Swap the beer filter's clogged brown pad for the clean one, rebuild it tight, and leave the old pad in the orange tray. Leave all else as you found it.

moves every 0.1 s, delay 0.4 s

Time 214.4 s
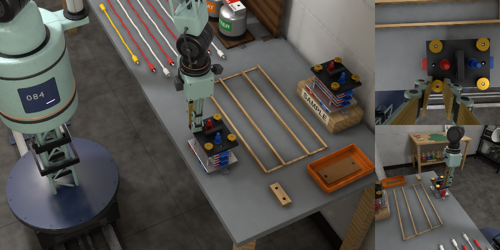C549 R504826538500600500527500404024e474627549

R507500505
R509499509
R492499503
R472500495
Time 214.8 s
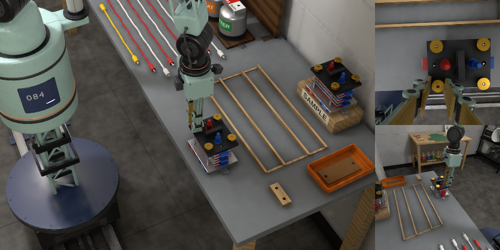C549 R504826538500600500527500404029e474627549

R472500489
R491500489501500501500
R518500497
R532501507
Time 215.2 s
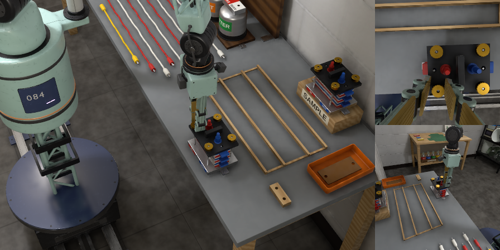C549 R505825539500600499527499404031e475627551

R527501512
R506501511
R480500503
R466500494
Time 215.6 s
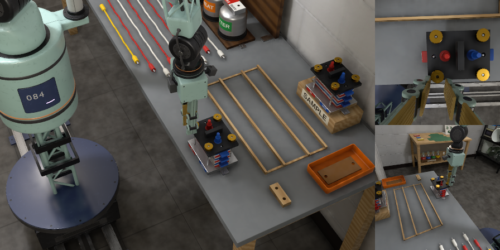C549 R501825536500600501528501404030e473627547

R472500489
R492500489
R518500497
R532501506
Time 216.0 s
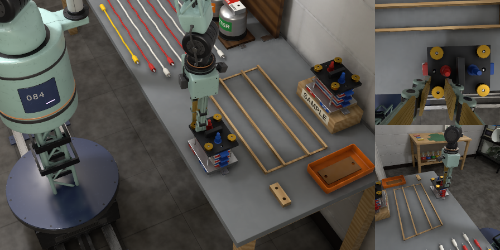C549 R505826539500600499528500404030e475627551

R528501512
R507500511
R480500503
R466500494
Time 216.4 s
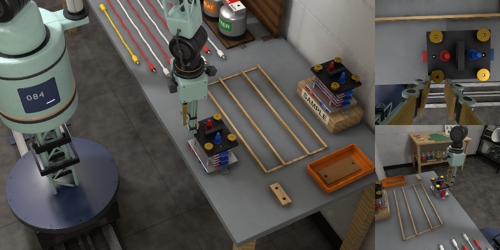C549 R501825536500600501528501404031e473627547

R471500489
R492500489
R519501496
R532501506
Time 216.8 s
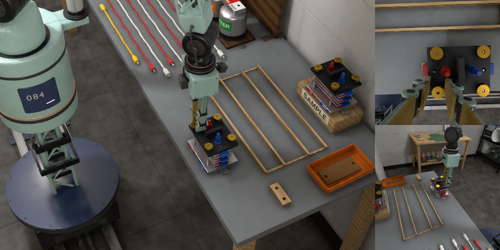C549 R506826539500600499528499404031e475627550

R528501512
R506500511
R480500503
R466500494
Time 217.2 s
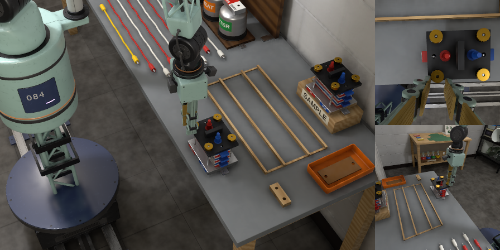C549 R501826536500600501528501404031e473627547

R472500489
R492500490
R519500497
R533500506
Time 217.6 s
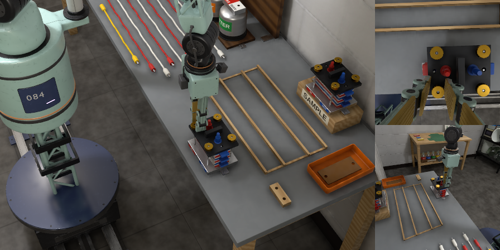C549 R505826539500600500528500404031e475627550

R528500511
R506501511
R480500503
R467501494
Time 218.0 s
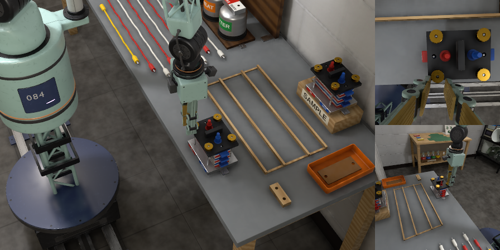C549 R501826536500600501528501404031e473627547

R472500489
R492500490
R519501497
R532501506
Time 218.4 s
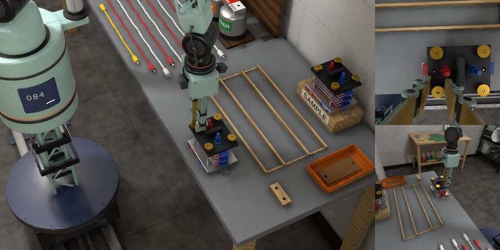C549 R505826539500600499528500404031e475627550

R528501511
R507500510
R480500504
R467500494
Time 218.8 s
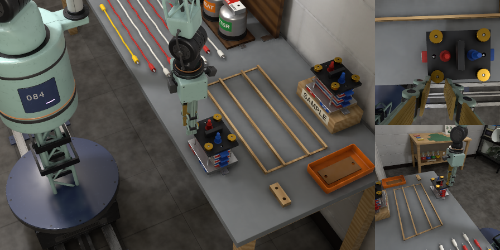C549 R501826537500600501528501404031e473627547

R472500489
R493500489
R519500497
R532500506
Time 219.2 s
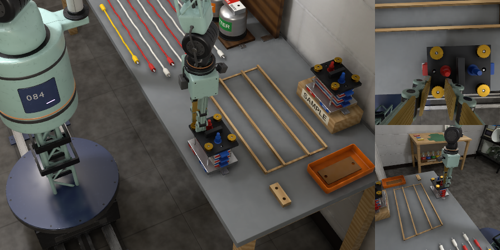C549 R505826539500600500528500404031e475628550

R528500512
R507500511
R481500503
R466500494
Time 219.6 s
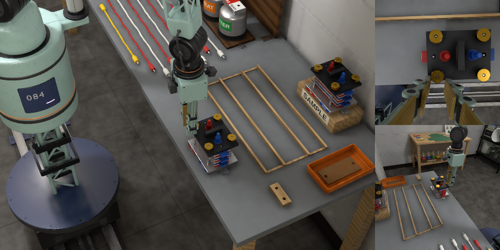C549 R501826536500600501528501404031e474627547

R472500489
R492500489
R519501497
R533501506
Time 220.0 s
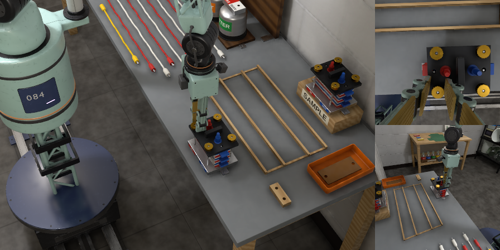C549 R505826539500600499528499404030e475628550

R529500512
R508500511
R481500503
R466501494
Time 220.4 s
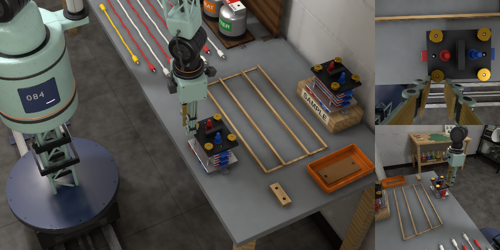C549 R500826536500600501528501404031e474627547

R471500488
R491500489
R518501497
R532501507
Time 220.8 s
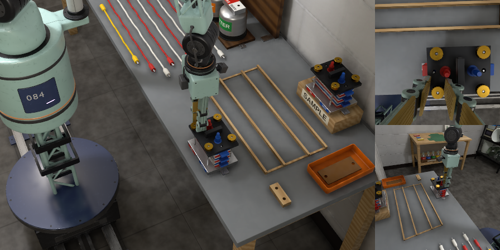C549 R506826539500600500528500404030e476628550

R529500512
R509500511
R481500503
R467501495
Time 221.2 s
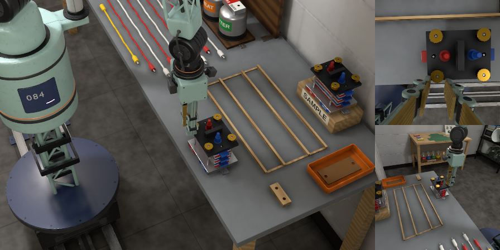C549 R500826536500600501528501404030e474627547

R480501496
R505500500
R514500501
hold
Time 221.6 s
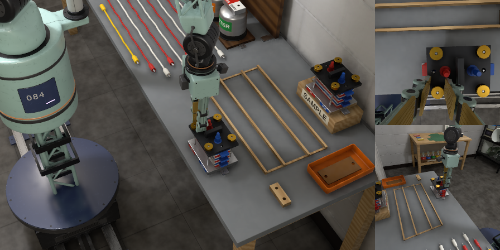C549 R506826539499600499528500404030e476628550

hold
hold
R500500500500500500486
hold
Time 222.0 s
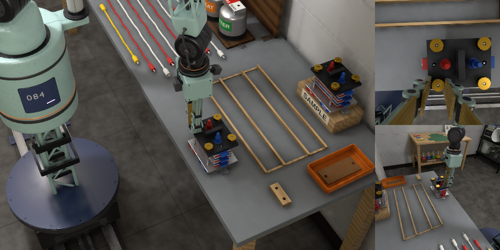C549 R503826538500600500528500404029e475628549

hold
hold
hold
hold
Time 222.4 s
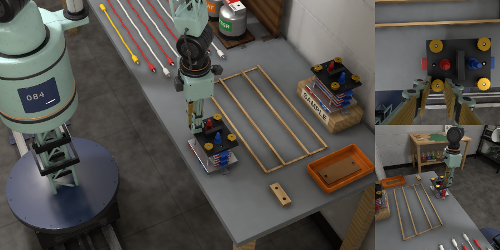C549 R503826538500600500528500404029e475628549

R500500500500503500500
R500500500500517500500
R500500500500533500500
R500500500500540500500
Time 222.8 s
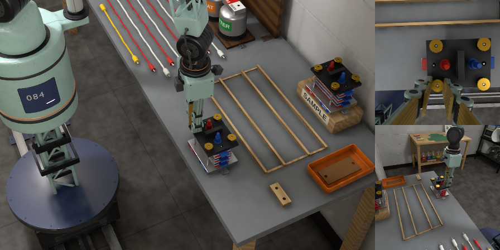C549 R504826538500600500528500404024e475628549

R500500500500542500500
R500500500500543500500
R500500500500543500500
R500500500500542500500
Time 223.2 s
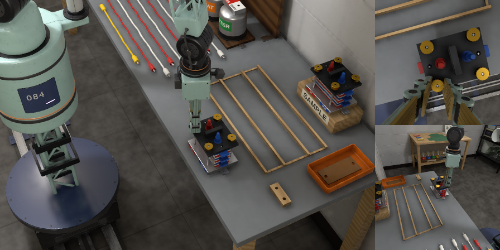C549 R504826538500600500498500400026e475628549

R500500500500541500500
R500500500500543500500
R500500500500543500500
R500500500500537500500
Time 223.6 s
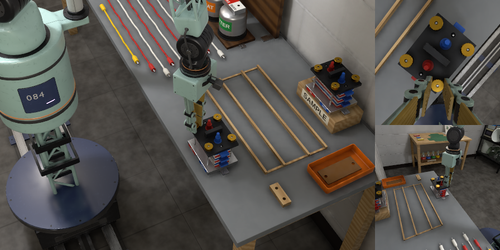C549 R503826538500600500441500420025e475628549

R500500500500521500500
R500500500500507499500
hold
hold
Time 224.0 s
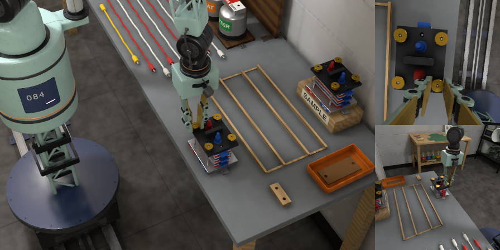C549 R504826538500600500405500468025e475628549

R500500500500512500500
R500500500500522500500
R500500500500518500500
R500500500500508500500
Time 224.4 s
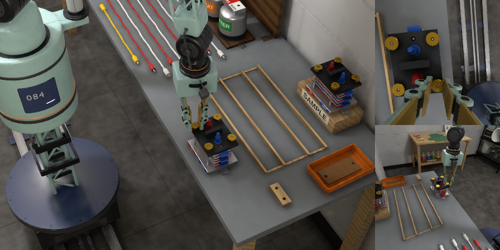C549 R504826538500600500402500479024e475628549

hold
hold
R500500500500501500510
R500500500500501500507
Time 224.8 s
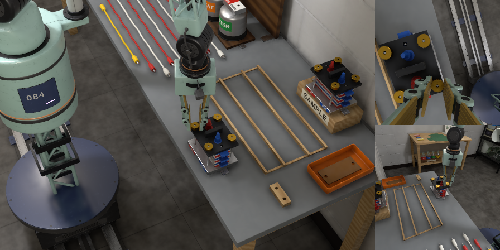C549 R504826538500600500400500498025e475628549

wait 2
R500499500500501500500
R500492500
R500483500500498500500
R500472500500488500500
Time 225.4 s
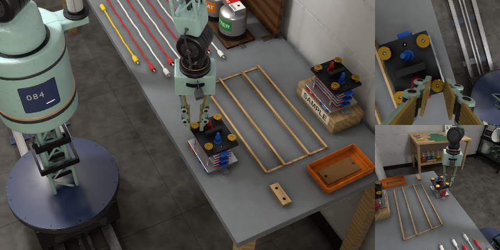C549 R504826538500600500400500499033e475628549

R500465500500476500500
R502461501500469500500
R504462502500467501500
R508467504500466501500
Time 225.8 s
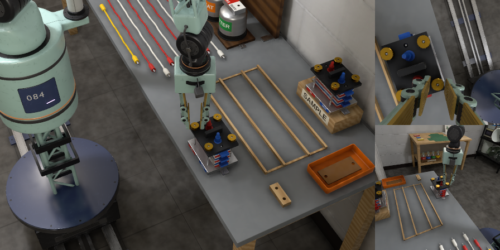C549 R504823538500600500400500499032e473625550

R510473505500466501500
R512480507500466501500
R516486508500466501500
R519493509500466501500
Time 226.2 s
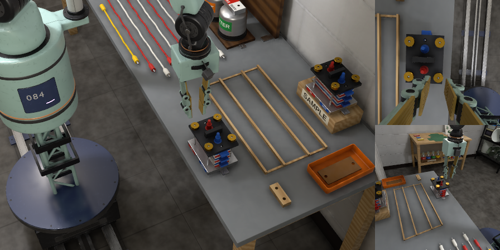C549 R504807538501600500409501459032e461614554

R520499510501466500500
R520506510501466500500
R518511508500467499500
R515518507500467499500
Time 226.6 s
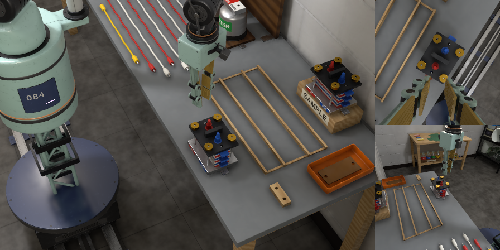C549 R510798541500600499440500420032e457609559

R511524506500466499500
R509530504500466499500
R506536503500467499500
R503539501500469499500
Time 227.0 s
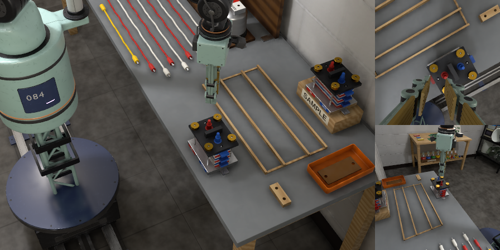C549 R518799545499600500486500401032e462612562

R500538500500472499500
R499531500500483499500
R500522500500494499500
R500511500
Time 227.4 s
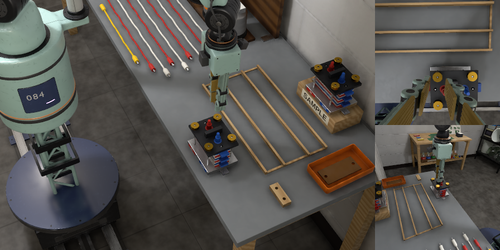C549 R522812547499600500535500406032e472621561

hold
hold
R500499500500500500500
hold
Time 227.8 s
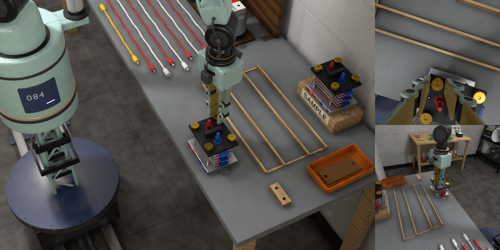C549 R522825547500600500559500419032e481631558

hold
R507500509500500500497
R510500515
R495500503
